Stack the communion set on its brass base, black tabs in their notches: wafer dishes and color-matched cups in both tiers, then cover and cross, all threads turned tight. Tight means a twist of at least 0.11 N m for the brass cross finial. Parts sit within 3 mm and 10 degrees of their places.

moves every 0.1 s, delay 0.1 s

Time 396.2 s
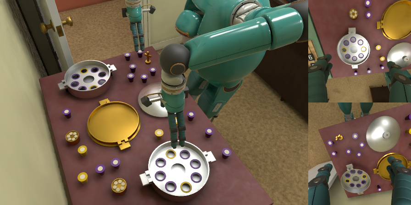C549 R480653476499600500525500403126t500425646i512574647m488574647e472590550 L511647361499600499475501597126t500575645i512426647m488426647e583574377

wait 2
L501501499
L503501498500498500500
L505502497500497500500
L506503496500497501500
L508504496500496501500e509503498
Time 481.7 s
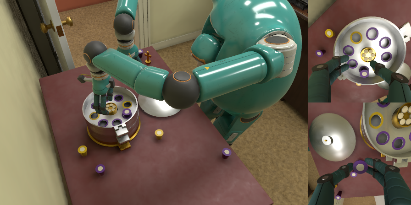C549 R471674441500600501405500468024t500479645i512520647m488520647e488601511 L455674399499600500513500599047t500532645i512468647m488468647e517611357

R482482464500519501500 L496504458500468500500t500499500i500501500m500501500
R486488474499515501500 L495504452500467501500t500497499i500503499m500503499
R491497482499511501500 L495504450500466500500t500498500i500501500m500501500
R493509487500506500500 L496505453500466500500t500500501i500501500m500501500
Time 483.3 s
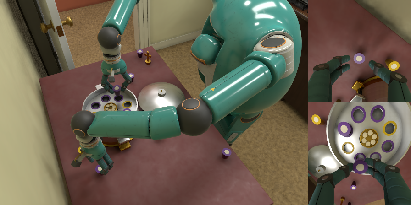C549 R463677425500600500400500493024t500479645i512520647m488520647e489606494 L451698353499600500417499556043t500530645i512470646m488470646e523623346

L500503500
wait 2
L500500500
hold
R500501501 L500501500
R500507501499500501500 L500505500
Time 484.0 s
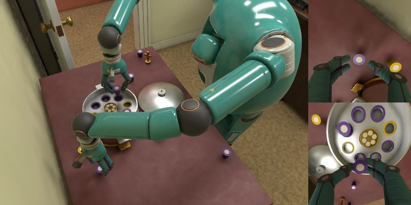C549 R463677425500600500400500493024t500479645i512520647m488520647e489606494 L451699353499600500417499556043t500530645i512470646m488470646e523624347

R500514502498500501500 L499510501
R500519501 L499514501500501500500
R500520501499500500500e500508500 L500514501t500496500i500504500m500504500
R500516500 L500511500t500488500i500512500m500512500
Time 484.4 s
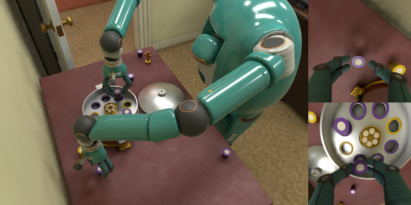C549 R463685425499600498400499494024t500479645i512520647m488520647e488610495 L451705354499600500418499557042t500530645i512471646m488471646e523627348

R500509500i500497500m500498500 L500506500t500488500
R500506500t500501500i500499500m500499500 Lt500498500i500501500m500501500
R500503500t500499500i500501500m500501500 L500502500t500498499i500501499m500502499
Rt500497500i500502500m500502500
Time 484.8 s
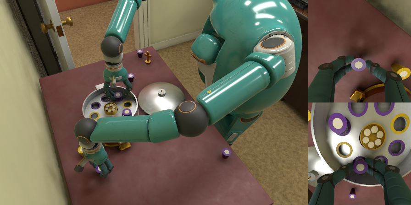C549 R463687425499600498400499493026t500478645i512521647m488521647e488611495 L451707354499600500417499556027t500522645i512478646m488478646e523628349

Rt500496500i500503500m500504500 L500499500t500496499i500504499m500504499
Rt500496500i500504500m500504500 L500493500i500503500m500503500
R500499500 L500486500
R500493500i500503499m500502500 L500474501
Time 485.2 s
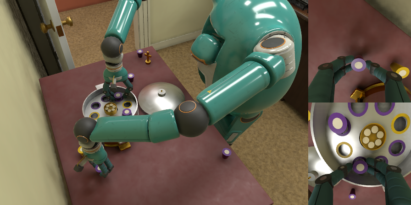C549 R463687425499600498400499493034t500474645i512525647m488524647e488611495 L451702354499600500418499557025t500521645i512479646m488479647e523626348

R500485501 L500461502
R501475506 L500453508
R502471511t500496500i500504500m500504500 L500451517500499499500
R503478517500497500500 L500456530500496499500
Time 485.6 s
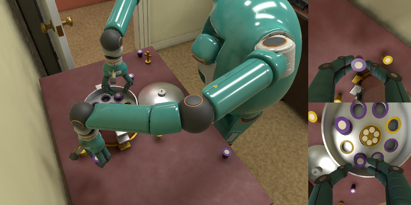C549 R464678428499600498400498493036t500473645i512526646m488526647e488605499 L451685357499600500417499556025t500521645i512479646m488479647e524616346

R503491522500494500500m500504500 L499465540500492500500
R504502532501490500500e497494530 L499475548500491500500
R506509542501487500500e498496539 L499482552500491500500
R508513550501486499500e500499547 L499489551500491500500
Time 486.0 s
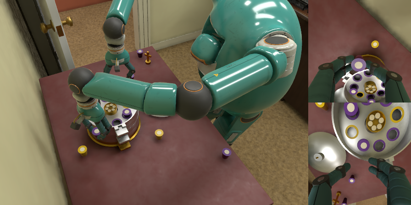C549 R466677441498600498402498479042t500470645i512529647m488529647e487602512 L450673377499600500411499545025t500521645i512479646m488479647e520609351

R509516554501486499500e503502550 L499494545500491500500
R509517554501486500500e506503549 L500504532
R508517551501486500500e508504545 L500512519
R506520541501488499500e507507535 L500514508
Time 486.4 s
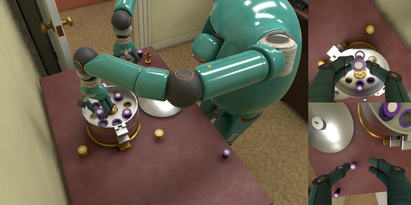C549 R470684465499600499409498459043t500470645i512529647m488530647e490603533 L450673392499600499407499538025t500521645i512479646m488479647e516609358

R505524530501492499500e505510523 L500510502
R503527519501496500500e503512513 L500505500501499500500
R501527511e501513505 L500503500
R501521505e499511501
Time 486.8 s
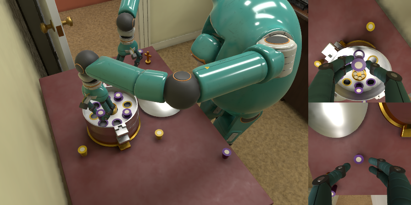C549 R471696474499600500412499452043t500470645i512529647m488530647e491609540 L450677393499600500407499537025t500521645i512479646m488479647e516611358

R500513501500500500500e499507500
R500507500
hold
R500501500
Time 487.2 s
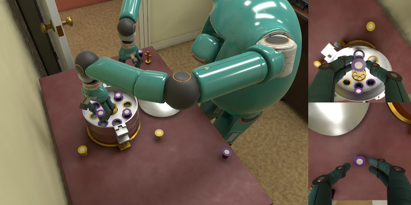C549 R471699475499600500412499452043t500470645i512529647m488530647e491611540 L450677393499600500407499537025t500521645i512479646m488479647e516611358

hold
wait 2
R500505500 L500507500499500499500
R500510500 L500515500498500497500
R500514500 L499520500
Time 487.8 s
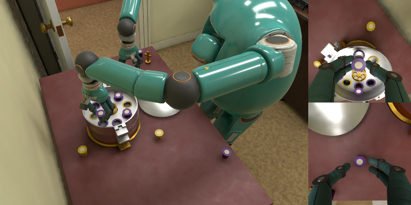C549 R471701475499600500412499452043t500470645i512529647m488530647e491612540 L450679393500600499407501537025t500521645i512479646m488479647e515613359

R499514500t500504500i500496500m500495500 L499519499
R500511500t500512500i500488500m500487500 L500515499
R500507500t500512500i500488500 L500510499t500498500
Rt500502499i500498499m500497499 L500505500t500499500i500501500m500501500
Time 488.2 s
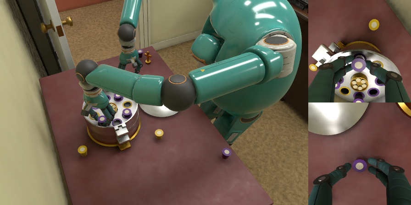C549 R471706475499600500412499452029t500476646i512523647m488523647e490615539 L450686393502600498407502537025t500521645i512479646m488479647e515616360

Rt500503499i500498499m500498499 Lt500501500i500499500m500499500
Rt500505499i500497499m500497499 Lt500502500i500498500m500498500
R500499500t500505499m500496499 L500500500t500504500i500496500m500496500
R500494499m500496499
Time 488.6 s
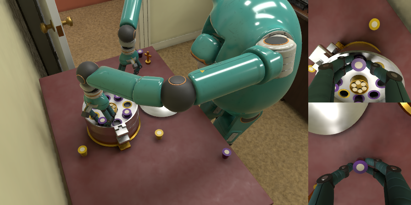C549 R471707475499600500412499452024t500479645i512521646m488520647e490615539 L450687393502600498407502537028t500523645i512478646m488478647e515617360

R500486499i500496499 L500499500t500503500
R499473496 L500494500
R497463491e501478498 L499486499i500499500
R492458481e498477487 L497476497t500501500
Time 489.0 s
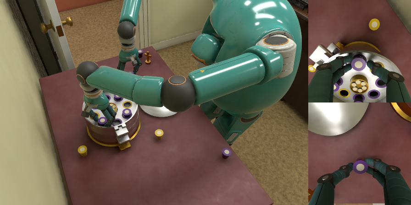C549 R471698473499600500412499452024t500479645i512520646m488520647e491609539 L450685393502600498407502537034t500526646i512475647m488475647e515615360

R487459470500499499500e495482476 L494472494500501500500t500504500i500496500m500496500
R483466460500498499500e493489465 L493479492500502500500t500505500i500496500
R481473454e493493458 L492488492499505501500i500496500
R480477452500499500500e494496453 L490495491496512504500t500502500
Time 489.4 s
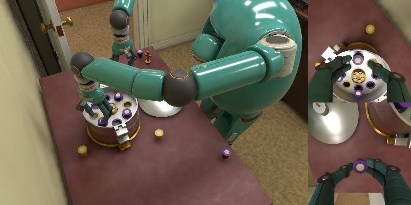C549 R464680456500600500413500450024t500479645i512520646m488519647e488603525 L447675389501600498409502541042t500530646i512472647m488471647e515611361

R480478453500498500500e497498452 L487499487494518506500
R480477452e501498450 L481503480492524508500
R481478453500499501500 L477507475491528508500
R483487458500499501500 L480512477492526507500
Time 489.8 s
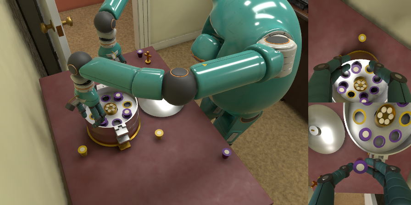C549 R456672438501600500414500449024t500479645i512520646m488519647e488603502 L440676383490599490424499565043t500531646i512470647m488471647e515611360

R485496466499498501500 L485513484493521507500
R489509478 L490514489495514505500
R494517488500500501500 L492515492498507503500
R497517496 L493524493
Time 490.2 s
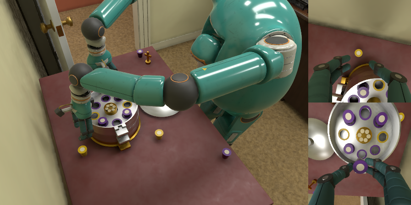C549 R450673425500600500415500447024t500479645i512520646m488519647e490608488 L434682375478596485445500584043t500531646i512470647m488471647e515615359

R498511499 L493534493
R499505500 L496535496500500500500
R500503500 L499529498
L500518500
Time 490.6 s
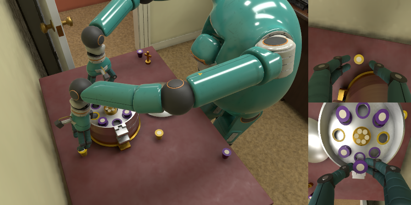C549 R450677425500600500415500447024t500479645i512520646m488519647e490610487 L432696373478596485445500584043t500531646i512470647m488471647e514623361

L500510500
L500506500
hold
hold
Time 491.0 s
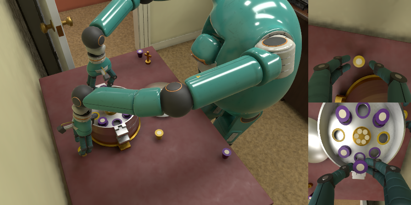C549 R450677425500600500415500447024t500479645i512520646m488519647e490610487 L432699373478596485445500584043t500531646i512470647m488471647e514625362

L500500500
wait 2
R500507501499500500500 L500505501
R501514501498500500500 L501510501
R501519501498500500500 L501514501
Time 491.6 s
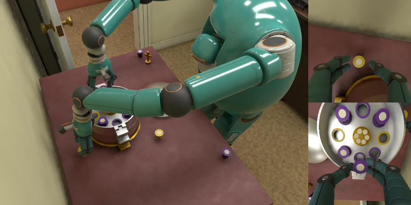C549 R450680425500600499415499447024t500479645i512520646m488519647e490612488 L432702373478596485445500584043t500531646i512470647m488471647e514626363

R500519500 L499513500t500496500i500504500m500505500
R500516499e501506498 L500511500t500488500i500512500m500513500
R500510499t500503500i500497500m500498500 L500507500t500488500i500512500
R500505500t500501500i500499500m500499500 L500502500t500498499i500502499m500502499
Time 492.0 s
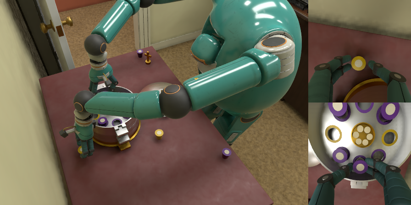C549 R450686425500600498415498447024t500479645i512520646m488519647e490615488 L432706374478596485445500584030t500524646i512477647m488478647e514629364

Rt500499500i500501500m500501500 Lt500497499i500502499m500502499
Rt500498500i500502500m500502500
Rt500497500i500504500m500504500 Lt500495499i500504499m500504499
Rt500496500i500504500m500504500 L500494500
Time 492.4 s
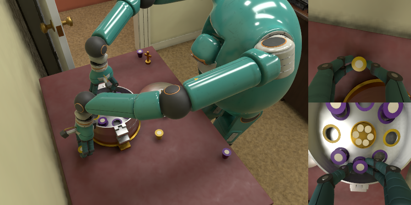C549 R450687425500600498415498447027t500477646i512522647m488521647e490615488 L432706374478596485445500584025t500522645i512478646m488480646e514629364

R500499500m500504500 L500486500
R500493500 L500472500
R501486501 L500461500
R503477507 L500450500
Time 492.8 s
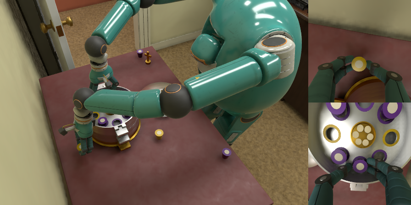C549 R450685425500600498415498447034t500474646i512525647m488525647e490614489 L432698374478596485445500584025t500521645i512479646m488480646e514622361

R506473514t500496500i500503500m500503500 L502448503
R512478529i500504500m500504500 L504451512500498500500
R518488543e494480553 L507461523500494500500
R521494551e497482559 L511477537500488499500
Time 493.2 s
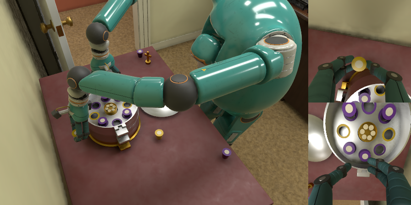C549 R454676434499600498415498447040t500471646i512528647m488528647e487605505 L433676377478596485443500582025t500521645i512479646m488480646e515611360

R522495553e501485558 L514490547500484499500
R523497553e505489557 L515500545500485500500e491493520
R522496553e510490555 L512501537500488500500
R523495553e515490554 L508504526500491500500
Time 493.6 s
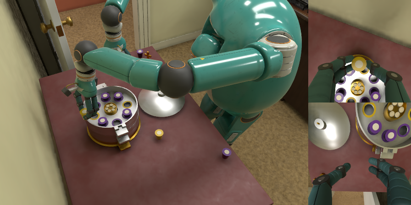C549 R464673457499600497415497447042t500470646i512529647m488529647e490599531 L439672395481596481427500569025t500521645i512479646m488480646e512607368

R523497554e519492552 L505508517500494500500
R522496553e523493551 L503508509501497500500
R523496553e527493550 L501508504
R523497553e531494548 L501507501
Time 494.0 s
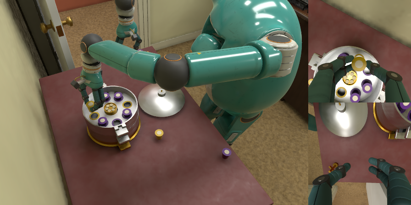C549 R475672484499600497415497447042t500470646i512529647m488529647e500596554 L441676402483597480422499563025t500521645i512479646m488480646e511609371

R522496553 L500503500
R522495553
R522496553
R522496551
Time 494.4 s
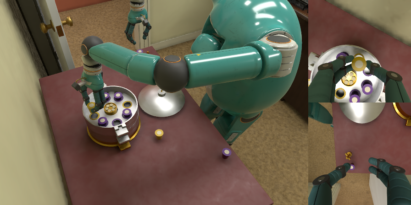C549 R485670507499600497415498447042t500470646i512529647m488529647e518594574 L441677402483597480422499563025t500521645i512479646m488480646e511609371

R520496548
R516497538
R512498528
R507499517
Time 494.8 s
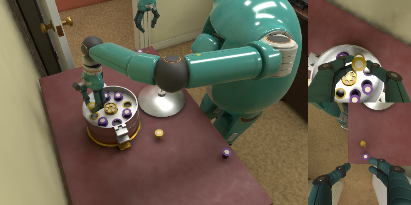C549 R493668524499600497415498447042t500470646i512529647m488529647e537593584 L441677402483597480422499563025t500521645i512479646m488480646e511609371

R504499509
R501500505
R500500503
hold
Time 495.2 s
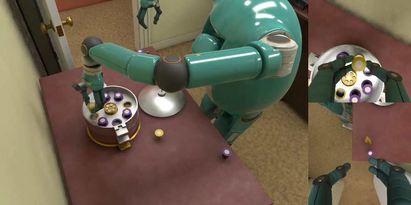C549 R494668527499600498415498447042t500470646i512529647m488529647e540593586 L441677402483597480422499563025t500521645i512479646m488480646e511609371

hold
hold
L499507499502500498500
L499513498504500497500
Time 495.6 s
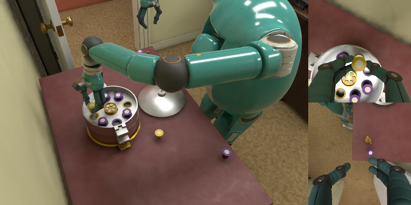C549 R494668527499600498415498447042t500470646i512529647m488529647e540593586 L441679402485597482422500563025t500521645i512479646m488480646e511610371

L500518499504500498500
L500518500
L500515500
L500509500t500497500i500502500
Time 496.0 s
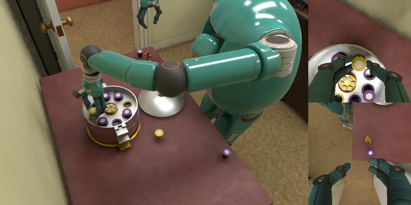C549 R494668527499600498415498447042t500470646i512529647m488529647e540593586 L441685402486598484422499563025t500521645i512479646m488480646e510614371

L500504500t500499500i500501500m500501500
L500503500t500501500i500499500m500499500
Lt500502500i500498500m500498500
Lt500503500i500496500m500496500
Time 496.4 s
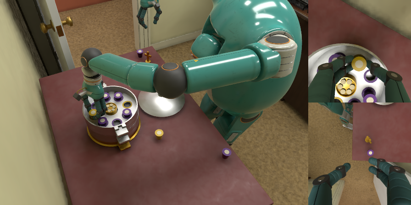C549 R494668527499600498415498447042t500470646i512529647m488529647e540593586 L441686402486598485422499563027t500523646i512478646m488479647e510615371

Lt500503500
L500498500
L500494500m500498500
L502487500t500504500i500497500m500496500
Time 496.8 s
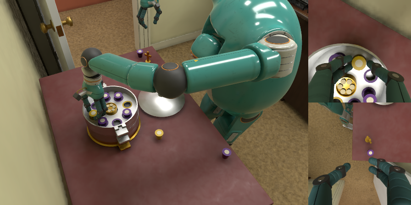C549 R494668527499600498415498447042t500470646i512529647m488529647e540593586 L441685402486598484422499563033t500526646i512475646m488476647e510615371

L508479501t500505500i500496500m500494500
L516472502
L527473503m500497500
L535476504
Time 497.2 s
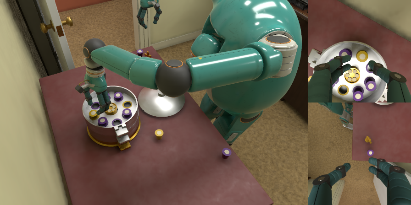C549 R494668527499600498415498447042t500470646i512529647m488529647e540593586 L450673403485598484422498563042t500530646i512471647m488471647e513607365

L531482503
L522486502
R500500500 L514492502
L508496502
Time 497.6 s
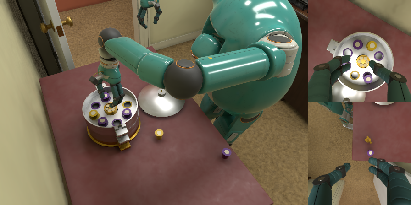C549 R494668527499600498415498447042t500470646i512529647m488529647e540593586 L459668404485598485422498563043t500530646i512471647m488471647e517602358

L504498501
L502498500
hold
L500500500
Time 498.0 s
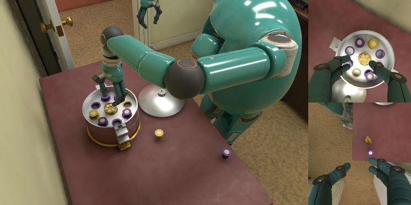C549 R494668527499600498415498447042t500470646i512529647m488529647e540593586 L460668404486598485422498563043t500530646i512471647m488471647e517602358

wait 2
B499500504
B497500515
B495499531
B492499547
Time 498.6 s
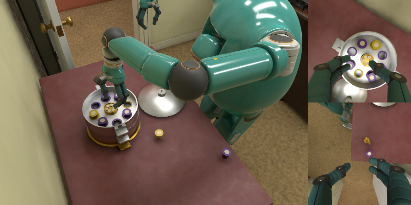C549 R492668523499600498418498443042t500470646i512529647m488529647e535593584 L463668399486598484419499559043t500530646i512471647m488471647e523602355

B490499559
B489499566
B488499568
B488499566
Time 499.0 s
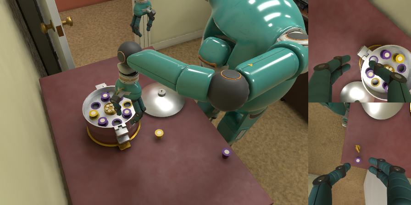C549 R485668504500600498432498427042t500470646i512529647m488529647e516593574 L484668376490598481408498540043t500530646i512471647m488471647e548602347

B490499560
B492499550
B494499536
B496500520
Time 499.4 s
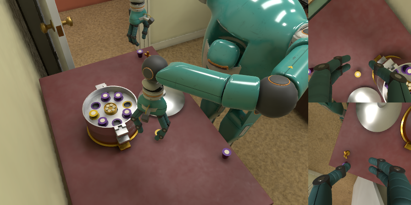C549 R482668491500600498442498418042t500470646i512529647m488529647e502593563 L498668365492598480404498528043t500530646i512471647m488471647e569602344

hold
hold
hold
hold
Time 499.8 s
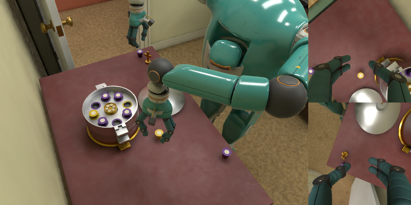C549 R482668490500600498443498418042t500470646i512529647m488529647e501593562 L499668364493598480404499527043t500530646i512471647m488471647e570602344

hold
hold
R500503505 L501504505501502500500
R499509511 L502511512502505499500
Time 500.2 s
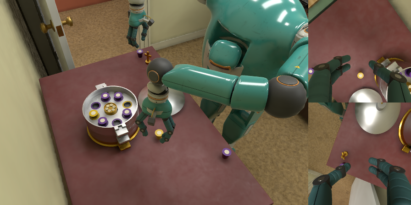C549 R482669492500600498443498418042t500470646i512529647m488529647e502593563 L500669365493598481404498529043t500530646i512471647m488471647e570602344

R498517520 L503521523504510497500
R498525529501500501500 L504530532506515496500
R498531537 L505537539507518496500
R498534540 L505539541508518496500
